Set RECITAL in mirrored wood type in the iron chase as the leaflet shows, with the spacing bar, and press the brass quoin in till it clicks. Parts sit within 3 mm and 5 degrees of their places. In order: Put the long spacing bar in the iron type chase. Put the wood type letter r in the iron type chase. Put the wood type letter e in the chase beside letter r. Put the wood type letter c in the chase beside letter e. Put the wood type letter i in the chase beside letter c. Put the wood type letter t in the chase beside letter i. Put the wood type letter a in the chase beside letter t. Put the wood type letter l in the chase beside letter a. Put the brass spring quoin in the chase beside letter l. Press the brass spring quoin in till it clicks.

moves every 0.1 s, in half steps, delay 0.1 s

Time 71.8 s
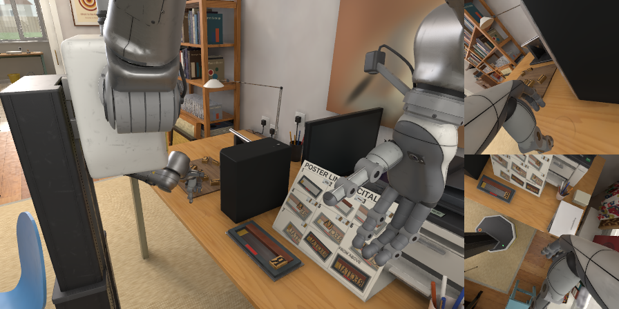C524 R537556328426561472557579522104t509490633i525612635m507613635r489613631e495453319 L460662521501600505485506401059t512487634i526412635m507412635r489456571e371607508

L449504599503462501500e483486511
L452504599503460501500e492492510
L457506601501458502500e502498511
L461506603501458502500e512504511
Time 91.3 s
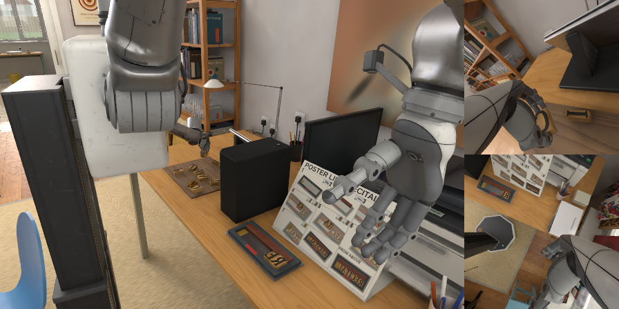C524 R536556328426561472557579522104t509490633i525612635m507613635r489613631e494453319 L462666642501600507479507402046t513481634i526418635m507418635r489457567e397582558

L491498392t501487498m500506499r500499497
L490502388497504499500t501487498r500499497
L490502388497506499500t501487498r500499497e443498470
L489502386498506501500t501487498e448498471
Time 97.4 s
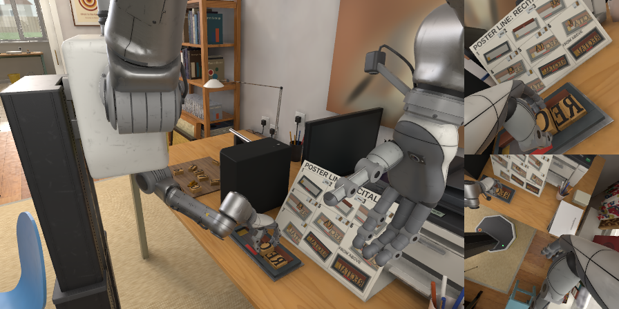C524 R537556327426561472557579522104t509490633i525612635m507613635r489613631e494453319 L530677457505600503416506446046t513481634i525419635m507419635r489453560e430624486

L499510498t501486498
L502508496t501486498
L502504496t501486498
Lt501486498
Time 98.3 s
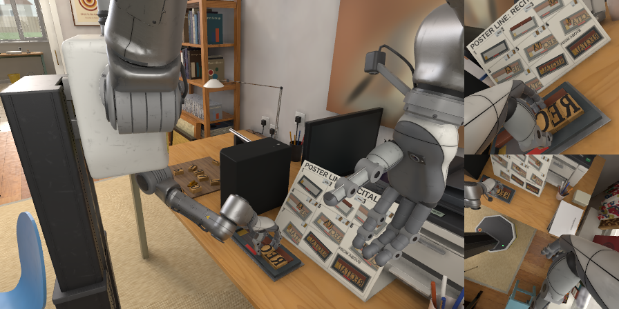C524 R537556327426561472557579522104t509490633i525612635m507613635r489613631e494453319 L531678456505600504416506446046t513481634i525419635m507419635r489453560e431624485

Lt500501500i500499500m500499500
hold
Lt500500499i500499500m500499500
Lt500501500i500498500m500499500
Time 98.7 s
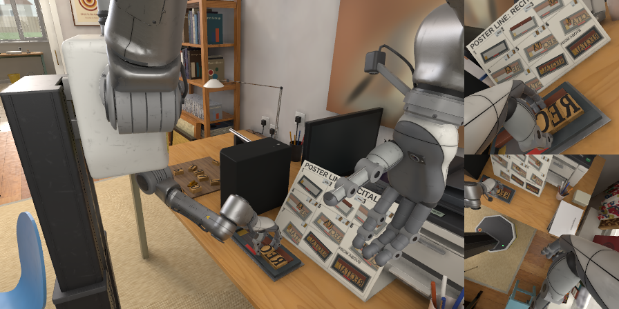C524 R537556327426561472557579522104t509490633i525612635m507613635r489613631e494453319 L531679456505600504416506446049t513483634i525417635m507417635r489453560e431624485

L497502502t499504500i500495500m500495500
Lr500502505
L498494501t500502500r500503507
L497476499r500503507
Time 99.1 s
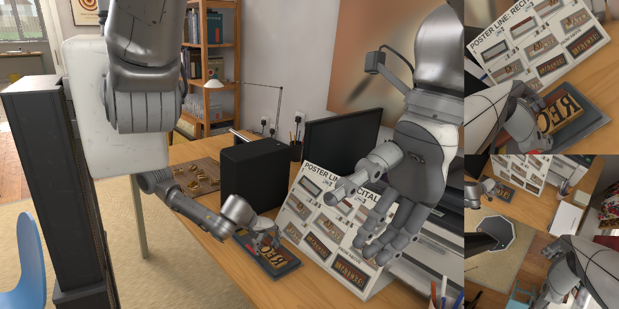C524 R537556327426561472557579522104t509490633i525612635m507613635r489613631e494453319 L531678456505600504416506446057t512487634i525413635m507413635r489455563e431624485

L497474499r500501506
L498486501
hold
Lr500500501
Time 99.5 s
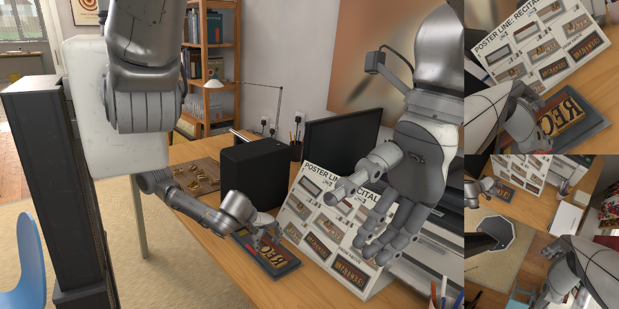C524 R537556327426561472557579522104t509490633i525612635m507613635r489613631e494453319 L531674456505600503416506446058t512487634i525413635m507412635r489456570e430624485

hold
L496492500t501496500i500503500m500504500
L490474504t501493500i500507500m500507500e500500507
L474462514t502490500i500510500m500510500
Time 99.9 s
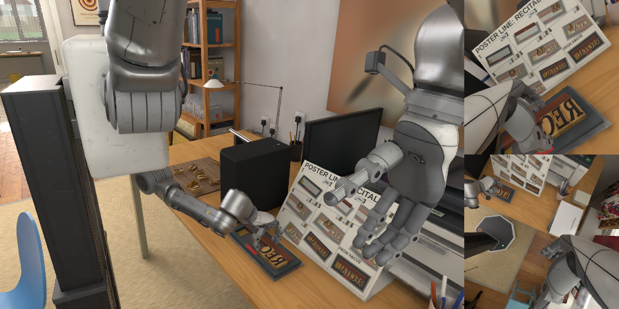C524 R537556327426561472557579522104t509490633i525612635m507613635r489613631e494453319 L531673456505600503416506446054t513485634i525414635m507414635r489457571e430624485

L451460527498498501500t502489500i500511500m500510500
L426470540t502491500i500505500m500505500
L410482548501496502500t500498500i500505500m500505500
L403492552501496502500t500498500e413490542
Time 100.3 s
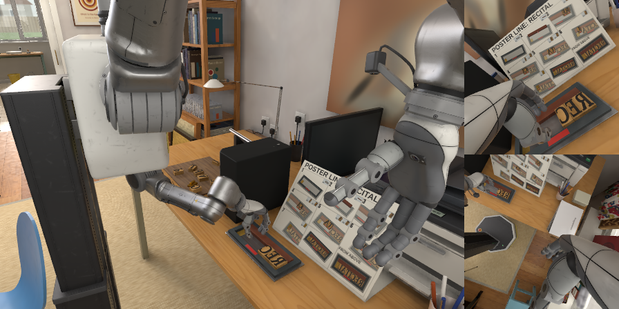C524 R537556328426561472557579522104t509490633i525612635m507613635r489613631e494453319 L517664463505600503417506445031t515473634i525425635m507425635r489457571e416624491

L402498555t500499500i500501500m500501500e410484548
L406502560500496500500t500494499i500503499m500503499r500500499e408478549
L407502566t500499500i500501500m500501500r500500501e408470549
L410500571499496503500t500499500i500501500m500502500r500500501e412462551
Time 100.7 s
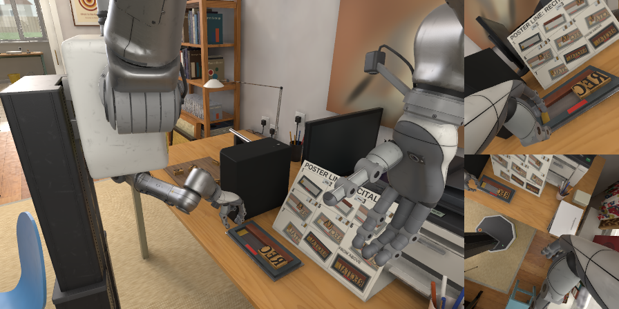C524 R537556328426561472557579522104t509490633i525612635m507613635r489613631e495453319 L499664474505600503418506443025t515470634i526428635m507428635r489457571e401621499

L415500575499496503500t500495499i500503500m500503499r500500498e417456555
L422502583501496502500t500501500i500499500m500501500r500500499e422450559
L429502586500496500500i500499500m500499500r500500501e427444561
L434502590500496500500e433438562
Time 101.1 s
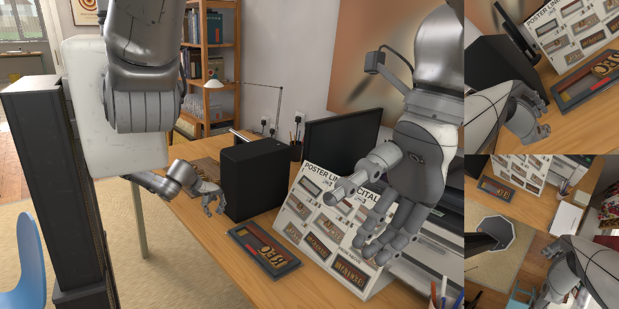C524 R537556328426561472557579522104t509490633i525612635m507613635r489613631e495453319 L480663493504600502420504441024t515470634i526429635m507430635r489457571e378609515

L439502594500496500500r500500501e440434562
L444502598501496502500m500499500e447430562
L448504600e455428560
L456502602500496500500e462426560
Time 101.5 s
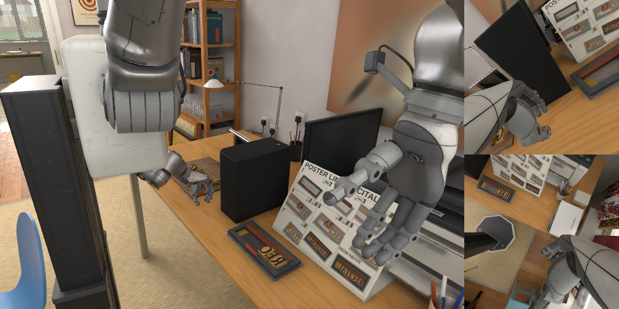C524 R537556328426561472557579522104t509490633i525612635m507613635r489613631e495453319 L470663511503600502421504439026t515471634i526428635m507428635r489457572e369598525

L461502603500496500500e472428556
L465504605500496500500e480430553
L471504606
L476502608500498500500
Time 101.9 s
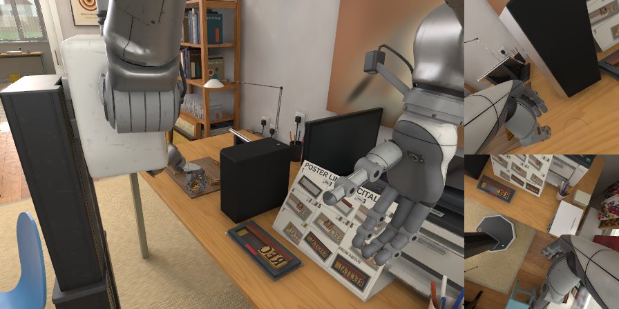C524 R537556328426561472557579522104t509490633i525612635m507613635r489613631e495453319 L462664533503600502423503437026t515471634i526428635m507428635r489457572e363583537

L481502607501496502500
L484504610e508448542
L490502611500498500500e514450544
L496502609500498500500e518458539
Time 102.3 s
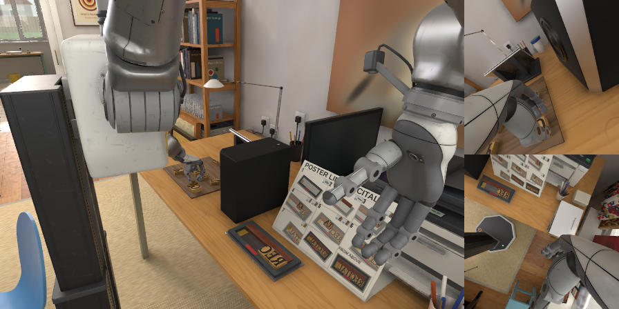C524 R537556328426561472557579522104t509490633i525612635m507613635r489613631e495453319 L458664560502600501424502435026t515471634i526428635m507428635r489457572e364569548

L499502610e523466535
L503502609500498500500e528470537
L508504609500498500500e533474536
L512502608
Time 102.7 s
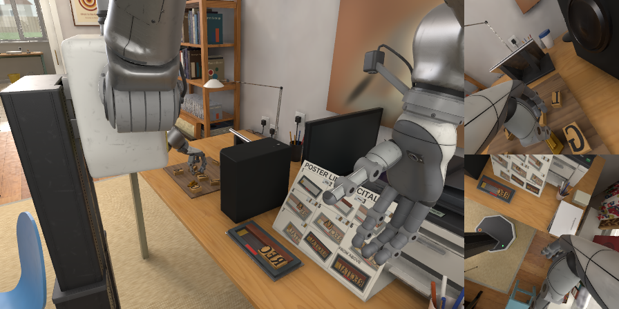C524 R537556328426561472557579522104t509490633i525612635m507613635r489613631e495453319 L459665584501600500424501435026t515471634i526428635m507428635r489457572e370564556

L517502608501498502500
L521502608
L526502604
L531500604
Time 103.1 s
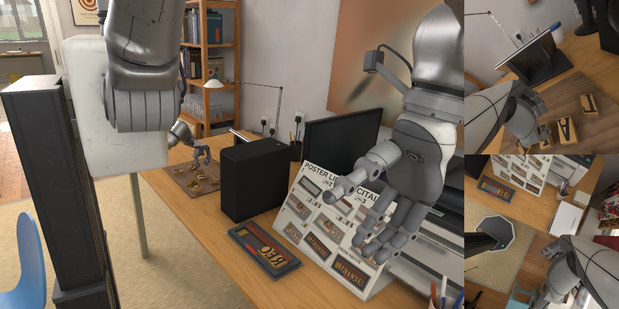C524 R537556328426561472557579522104t509490633i525612635m507613635r489613631e495453319 L463665604501600500425501434026t515471634i526428635m507428635r489457572e378562561

L535500603
L538500601
L542502596501500502500
L540512588
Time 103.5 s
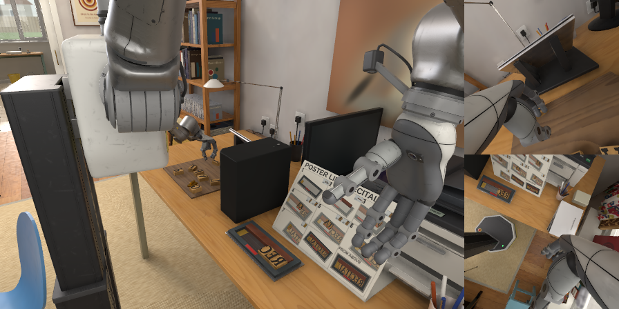C524 R537556328426561472557579522104t509490633i525612635m507613635r489613631e495453319 L471666626501600500425500434026t515471634i526428635m507428635r489457572e395562568

L533526574
L525534550
L513534525
L503528505
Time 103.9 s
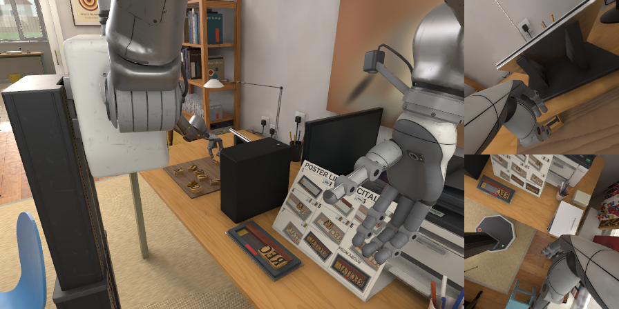C524 R537556328426561472557579522104t509490633i525612635m507613635r489613631e494453319 L478672641500600500425500434026t515471634i526428635m507428635r489457572e420566570

L499516498
L498508497
hold
hold
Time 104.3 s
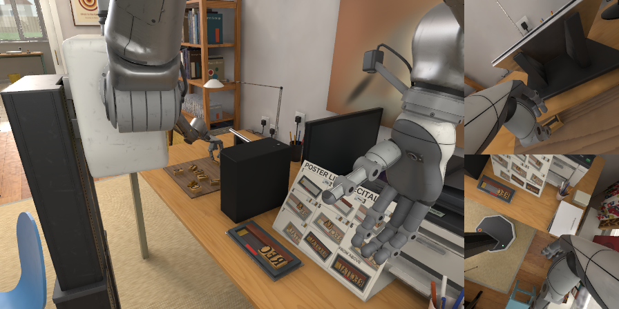C524 R536556328426561472557579522104t509490633i525612635m507613635r489613631e494453319 L478674641500600500425500434026t515471634i526428635m507428635r489457572e422569569

hold
hold
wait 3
L501500497
L500498496
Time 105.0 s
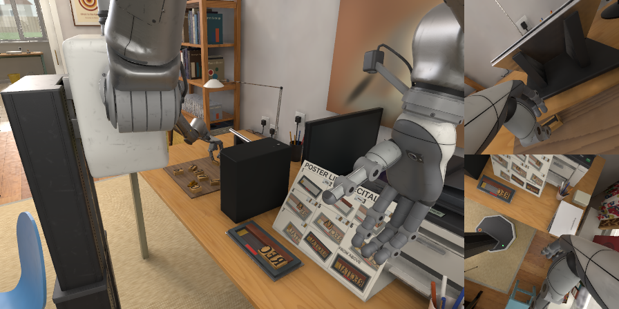C524 R536556328426561472557579522104t509490633i525612635m507613635r489613631e494453319 L478674641500600500425500434026t515471634i526428635m507428635r489457572e421569569

hold
hold
hold
L498514497
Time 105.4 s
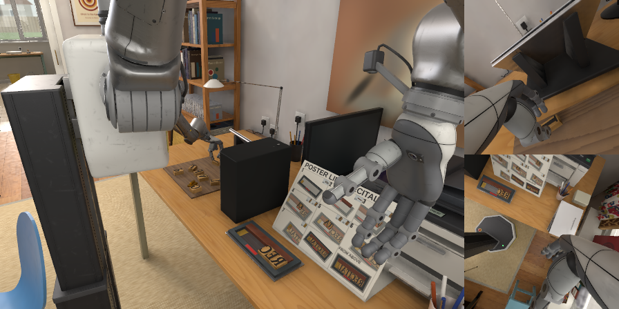C524 R537556328426561472557579522104t509490633i525612635m507613635r489613631e494453319 L478674640500600500425500434026t515471634i526428635m507428635r489457572e421568569

L498526494
L498532494
L499526498
L501516497
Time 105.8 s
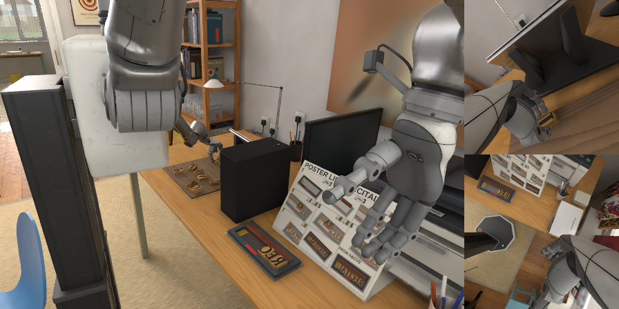C524 R537556328426561472557579522104t509490633i525612635m507613635r489613631e494453319 L478679640500600500425500434026t515471634i526428635m507428635r489457572e424574567

hold
hold
hold
L498502501t500498500i500502500m500503500
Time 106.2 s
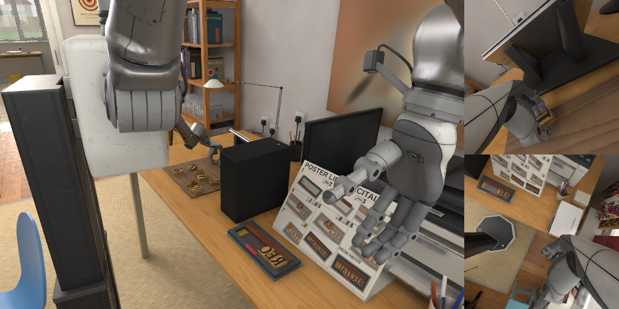C524 R537556328426561472557579522104t509490633i525612635m507613635r489613631e494453319 L478680640500600500425500434026t515471634i526428635m507428635r489457572e425575566

Lt501496500i500504500m500504500
Lm500504500
Li500504500m500504500
Lt500498500i500504500m500504500
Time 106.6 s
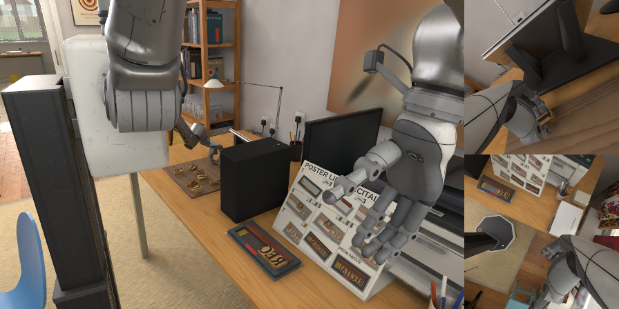C524 R537556328426561472557579522104t509490633i525612635m507613635r489613631e494453319 L478680640500600500425500434020t516468634i526432635m507432635r489457572e425575566

L499498498t500498500i500504500m500504500
L499484498t500500501i500504500m500505500
L498466497500498500500t500499500i500501500m500501500
L496448486499490498500t501493498i499501499m500501499r500500498
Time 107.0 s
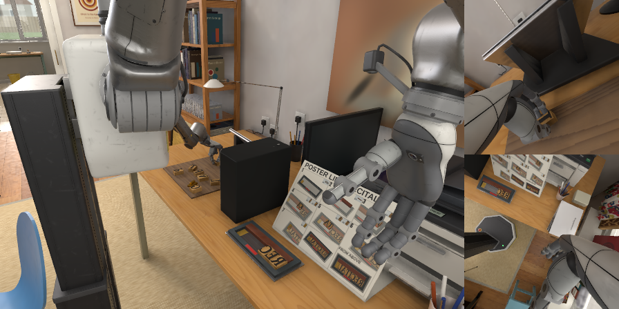C524 R537556328426561472557579522104t509490633i525612635m507613635r489613631e494453319 L478679640500600500425500434016t516468634i526436635m507436636r489457572e424574567

L497440469497482499500t501487496i499503498m500503497r500500497
L498450442498468501500t501487496i499505498m500505497r500500497e414458507
L499468417500452500500t501489497i499506498m499506497r500500497e423482495
L500484403502442499500t500490497m499506498r500500497
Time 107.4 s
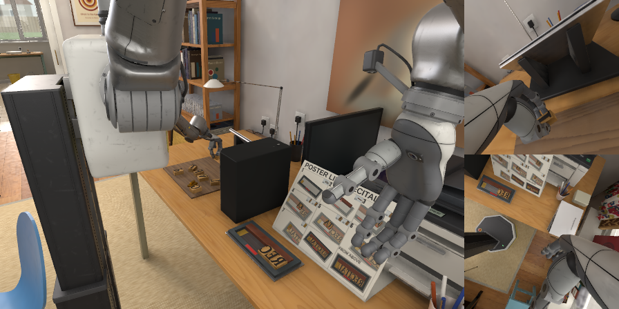C524 R536556328426561472557579522104t509490633i525612635m507613635r489613631e494453319 L478668633499600499435499424013t516465633i525435635m507435635r489457569e408564570

L500498400500438500500t500490497r500500497
L500518403497442499500t500490497r500500497
L497532414498448501500t500489497r500499497
L497548436498462501500t500489497r500499497
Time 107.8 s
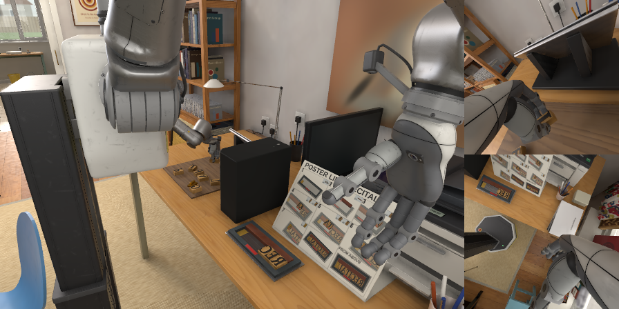C524 R537556328426561472557579522104t509490633i525612635m507613635r489613631e495453319 L478666613501600500473500404013t516465634i525435635m506436635r489456565e399568566

L496558457498476501500t500489497r500499497
L497552476498488501500t500489497r500499498e519534485
L498538489t500489497
L499526498t500489497r500498499
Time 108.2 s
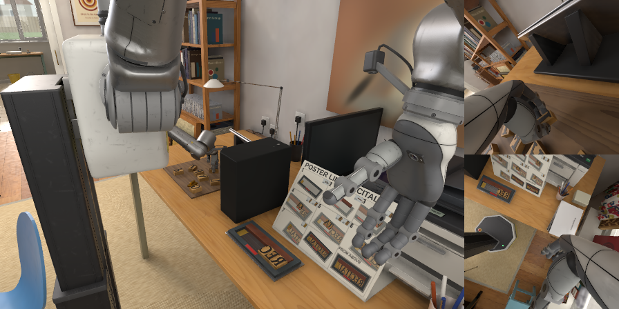C524 R537556328426561472557579522104t509490633i525612635m507613635r489613631e494453319 L477676604500600500493500400013t516465634i525435635m506436635r489455561e402580561

L501520497500500500500t500489497
L499510498t500489497
Lt500489497
Lt500489497
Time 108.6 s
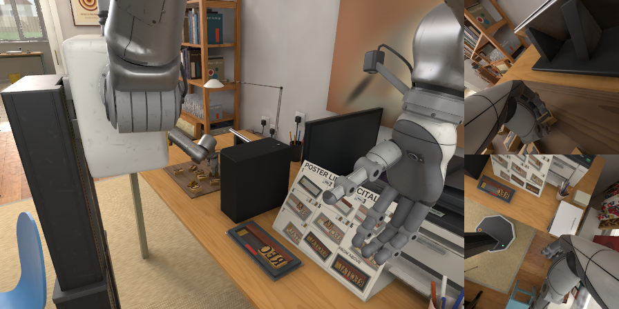C524 R537556328426561472557579522104t509490633i525612635m507613635r489613631e494453319 L478680604500600500493500400013t516465634i525435635m506436635r489453560e403581560

Lt500489497
Lt500492498i500504499m500504499
L499504498t500497500i500502500m500501500
Lt500501500i500499500m500500499
Lm500499500
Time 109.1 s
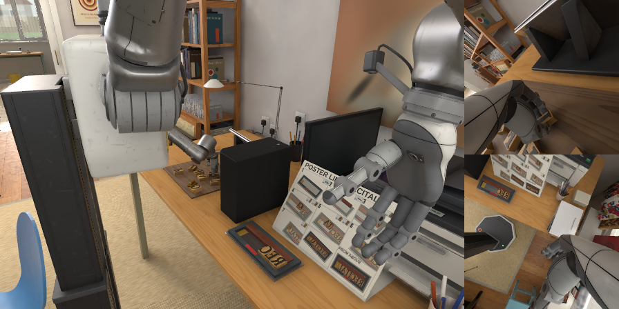C524 R537556328426561472557579522104t509490633i525612635m507613635r489613631e494453319 L477680604500600500493500400014t516466634i526435635m507435635r489453560e403582560

L498502501i500499500m500499500
Lt500501500i500499500m500499500
Lt500503500i500497500m500497500
Lt499507500i500493500m500492500r500501503
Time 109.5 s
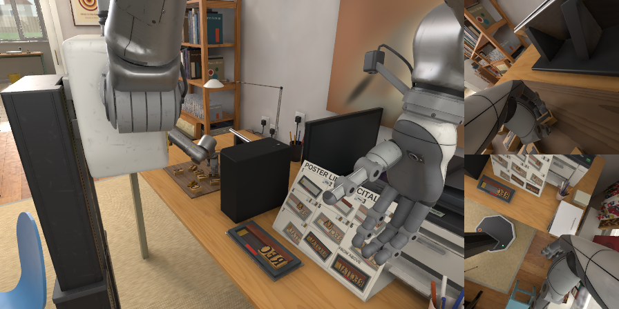C524 R537556328426561472557579522104t509490633i525612635m507613635r489613631e494453319 L478680604500600500493500400018t516468634i525433635m507434635r489453560e403582560

L499498498t498510500i500489500m500488500r500501505
L499482498t498511500i500488500m500487500r500501506
L499466498500504500500t498511500i500488500m500488500r500501506
L499466498502526499500t498510500i500489500m500490500r500502505
